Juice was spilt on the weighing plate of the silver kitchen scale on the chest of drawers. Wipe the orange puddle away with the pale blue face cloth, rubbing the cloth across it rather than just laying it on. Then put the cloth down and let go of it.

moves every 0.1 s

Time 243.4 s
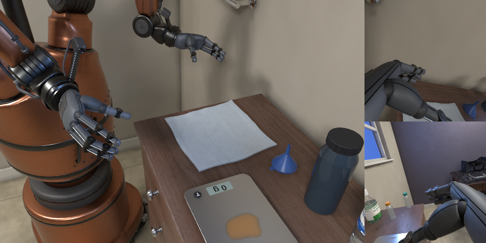C537 R471582349590542490497483401081t513490603i518589604m503590605r489590602e391505375 L517601456548532418416491447081t513510603i518411604m503411605r489410602e467512491

hold
Lm500501500
Li498500500m500516499r500509501
Li496500500m500537488r500536496
Li496500500m501548468r502554473
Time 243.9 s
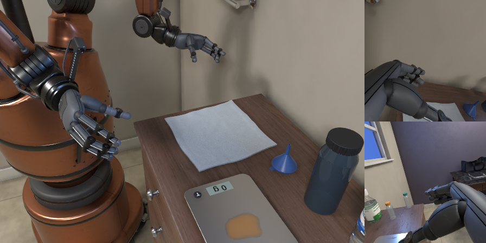C537 R471582349590542490497483401081t513490603i518589604m503590605r489590602e391505375 L517601456548532418416491447074t513510603i515411604m503437600r489432602e467512491

Li497500500m502537463r502545457
Lm502517472r502523461
hold
Lm500502494r500501493
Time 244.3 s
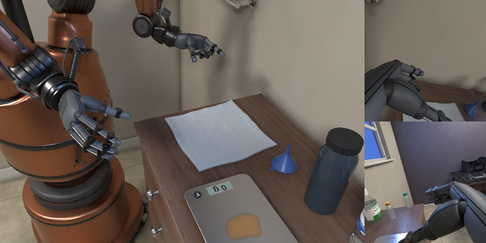C537 R471582349590542490497483401081t513490603i518589604m503590605r489590602e391505375 L517601456548532418416491447061t513510603i513411604m505463566r491467559e467512491

Lt500499500i500501500m500500496r500499495
L501499496503501501500t500496501i500504501
L502498491507502502500t500482504i500517504m500500497r500500497
L504498485511504503500t500499500i500501500m500500499r500500499
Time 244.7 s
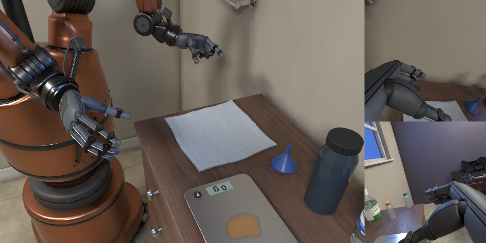C537 R471582349590542490497483401081t513490603i518589604m503590605r489590602e391505375 L517601453545539420415493448048t513502606i513420606m505464562r491467555e465510491

L505497480515505505500
L506497477517506506500t500507498
L506497477517506505500
L506498477518506505500
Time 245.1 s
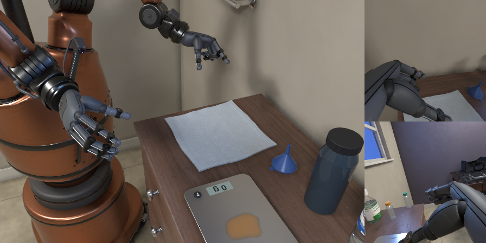C537 R471582349590542490497483401081t513490603i518589604m503590605r489590602e391505375 L520601444535561429411498455054t513507604i513418606m505464562r491467555e458505487

L506497477518506506500
L506497476517506506500
L506498476517506505500
L506499476518506505500
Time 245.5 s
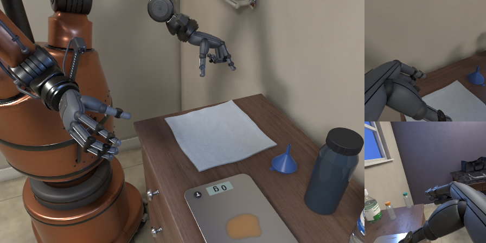C537 R471582349590542490497483401081t513490603i518589604m503590605r489590602e391505375 L522600434523580445407501463055t513508604i513418606m505463562r491467555e451503477

L506498476517505506500
L505497478515505505500
L504497483512504503500
L502498491507502502500
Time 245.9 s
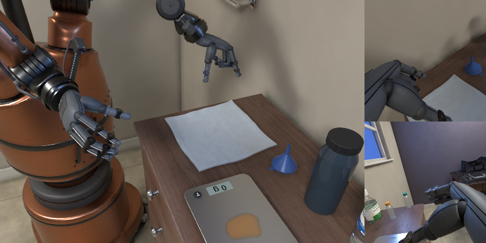C537 R471582349590542490497483401081t513490603i518589604m503590605r489590602e391505375 L524600425514591461405502470055t513508604i513418606m505463562r491467555e438508456

L501499497
R500499501
hold
hold
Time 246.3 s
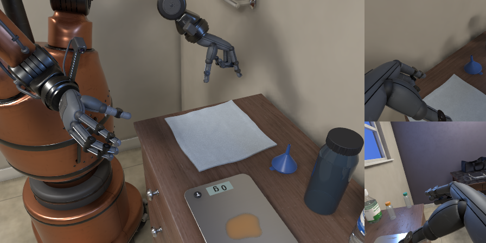C537 R471582349590542490497483401081t513490603i518589604m503590605r489590602e391505375 L524600425513592462405501470055t513508604i513418606m505463562r491467555e437509453

R499502500 L499502500
R500507500e500507500 L499508500e500507501
R500514500e499515501 L500515501e500516500
R500521500e500521500 L500521501e500521500
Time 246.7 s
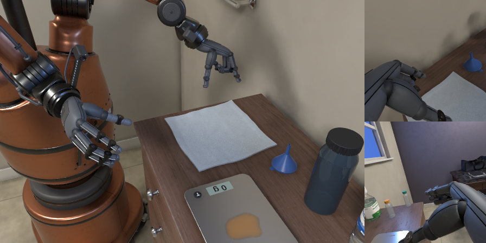C537 R471587349590542490497483401081t513490603i518589604m503590605r489590602e391509375 L524605425513592462405501470055t513508604i513418606m505463562r491467555e437513453

R500525500e503524497 L500525500e503522501
R500525500e503524497 L500525500e504522501
R500521500e501521499 L500521500e501521500
R499519501e500520500 L499519500e499520500
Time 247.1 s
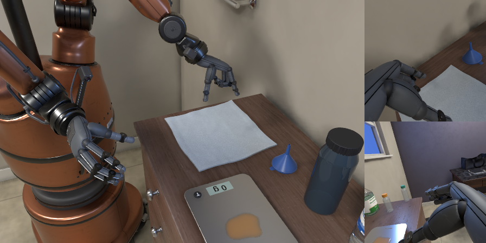C537 R471597349590542490497483402081t513490603i518589604m503590605r489590602e392519374 L524615425513592462405501470055t513508604i513418606m505463562r491467555e438522453

R499519501e500520501 L499519500e500520500
R500520500e500520500 L500520500e500520500
R500520500e500521500 L501520500e500520500
R500519500e499520501 L500519500e499520500
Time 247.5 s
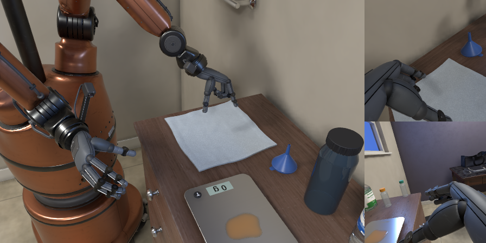C537 R471606349590542490497483401081t513490603i518589604m503590605r489590602e392528374 L524624425513592462405501470055t513508604i513418606m505463562r491467555e438531453

R500519500e499520501 L499519500e499520500
R500517500e498519502 L500517501e497520500
R500511500e496514504 L500511501e495516499
L500504500
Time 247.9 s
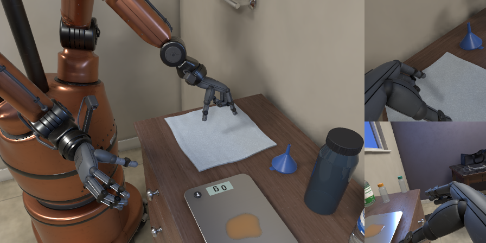C537 R471613349590542490497483401081t513490603i518589604m503590605r489590602e391535375 L524630425513592462405501470055t513508604i513418606m505463562r491467555e437539453

hold
R500500501
hold
hold
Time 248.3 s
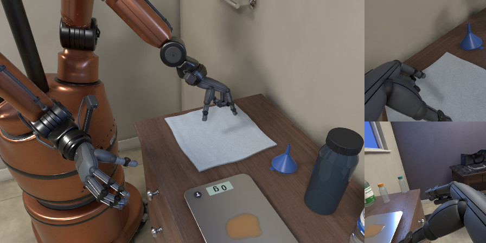C537 R471613349590542490497483401081t513490603i518589604m503590605r489590602e391535375 L524630425513592462405501470055t513508604i513418606m505463562r491467555e437540453

L499511501
L498521501500501500500
L499522501
L499519501
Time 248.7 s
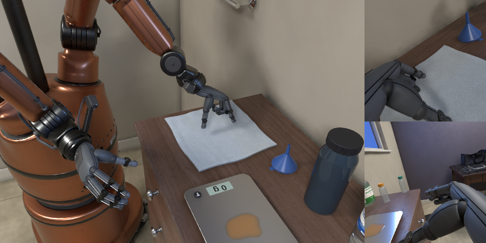C537 R471613349590542490497483401081t513490603i518589604m503590605r489590602e391535375 L524638425513592462404501471055t513508604i513418606m505463562r491467555e442541455

L498516500
L499513500e506507496
L500512500e505507496
L500510500e506505499
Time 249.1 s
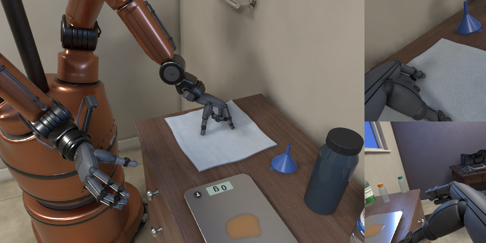C537 R471613349590542490497483401081t513490603i518589604m503590605r489590602e391536375 L524643425513591462404501471056t513509604i513418606m505463562r491467555e446544454

Le505503500
L499506500i499495498
Li498494498
Li498493498
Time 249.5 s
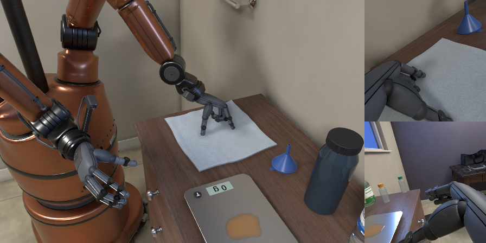C537 R471612349590542490497483401081t513490603i518589604m503590605r489590602e391536375 L524643426513591461404501471057t514509604i513416605m505463562r491467555e447544455

Lt498492501i498501499
L500503499i499504500
L500501499t499492501i500505500
Lt499492501i500503500
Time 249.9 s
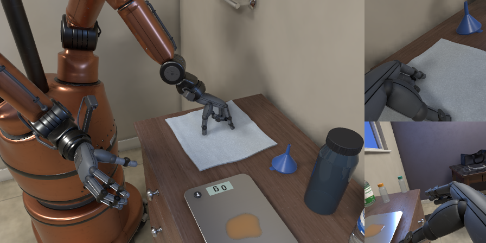C537 R471613349590542490497483401081t513490603i518589604m503590605r489590602e391536375 L524643425513591461404501471050t514504604i513419606m505463562r491467555e447544455

L499502500i500501499
Lt499494500i500500499
Li500499499
Lt498494500
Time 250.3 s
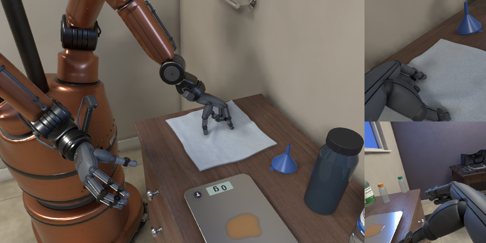C537 R471612349590542490497483401081t513490603i518589604m503590605r489590602e391536375 L524643425513591462404501471045t514500604i513421607m505463562r491467555e446544454

R500500500 Lt498494500i499494498
Lt498494500
Lt498494500
Lt499494500
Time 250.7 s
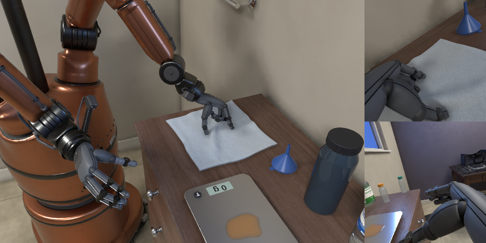C537 R471613349590542490497483401081t513490603i518589604m503590605r489590602e391536375 L523643425513591462404501471044t514497604i513418606m505463562r491467555e446544454

Li500496499
Lt499494500
Lt499498500i500498499
Lt499483499i500516502m500500499r500499499
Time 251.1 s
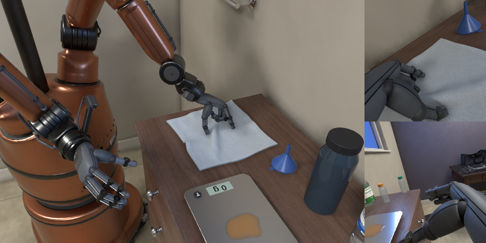C537 R471613349590542490497483401081t513490603i518589604m503590605r489590602e391536375 L523643425513591462404501471043t515495604i513416605m505463562r491467555e446544454

Lt500467494i501534501m500500497r500500498
Lt502457487i503546495r500500497
Lt502466487i503539490m500500497
Lt503470486i505538477m500500497r500500498
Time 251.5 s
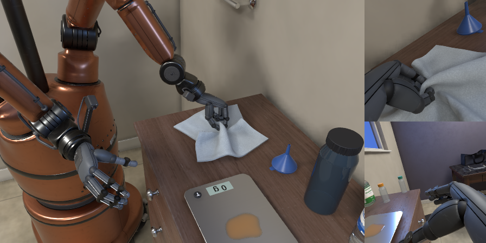C537 R471613349590542490497483401081t513490603i518589604m503590605r489590602e391536375 L524643426513591462404502471000t515462598i514449606m505463559r491466552e446544454

Lt503472487i505530479r500500498
Li505530480m500500497r500500498
Lr500500498
Lt504477486i506535480m500500498r500499498
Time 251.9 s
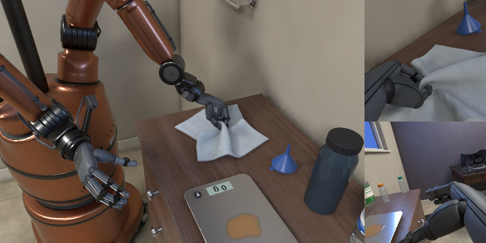C537 R471613349590542490497483401081t513490603i518589604m503590605r489590602e391536375 L523643425513591462404502471000t514455598i514444606m505463556r491466550e446544454

Li506536479m500500498r500499498
Lt504478485m500500498
Lt504477485m500499498r500499498
L500502501
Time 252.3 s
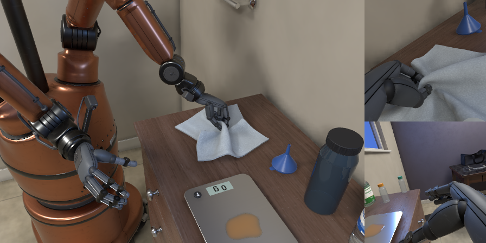C537 R471613349590542490497483401081t513490603i518589604m503590605r489590602e391536375 L523643425513591462404502471000t514454598i514443606m505463553r491465548e446544454

Lr500499499
hold
Lr500499500
L500500501
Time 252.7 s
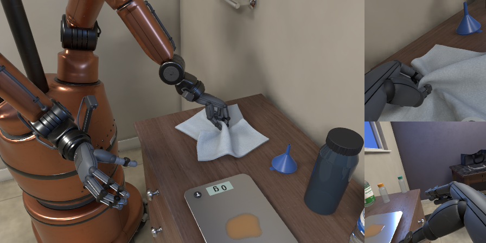C537 R471613349590542490497483401081t513490603i518589604m503590605r489590602e391536375 L523643425513591462404502471000t514454598i514443606m505462553r491464547e446544454

L500492501i507538478
L500482500
L500474498i507538478
L501471495500502499500
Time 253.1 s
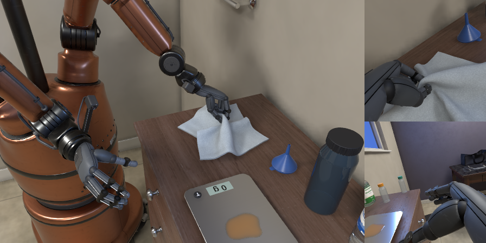C537 R471613349590542490497483401081t513490603i518589604m503590605r489590602e391536375 L523635425513591462404501471000t514453598i513442606m505462553r491464547e441541454

L502464490500505496500
L503457485499508494500
L503455478499510494500
L505457472499511494500
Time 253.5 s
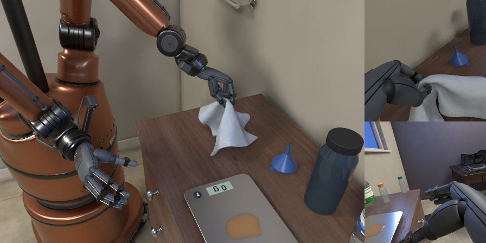C537 R471612349590542490497483401081t513490603i518589604m503590605r489590602e391536375 L525617417515590459402509484000t514453598i513442606m505462553r491464547e434536457

L507464463499512493500
L508473456498512492500
L509484452498513492500
L510491448498514492500
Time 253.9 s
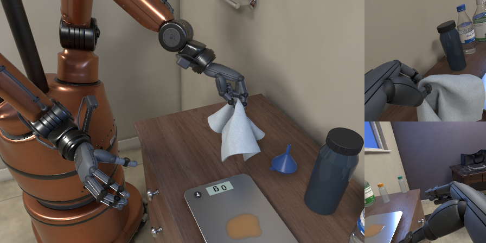C537 R471613349590542490497483401081t513490603i518589604m503590605r489590602e391536375 L529607397517587454402520502000t514453598i513442606m505462553r491464547e436537455

L510496447498513492500
L509498446498512492500
L509499446498512492500
L510499446498512493500
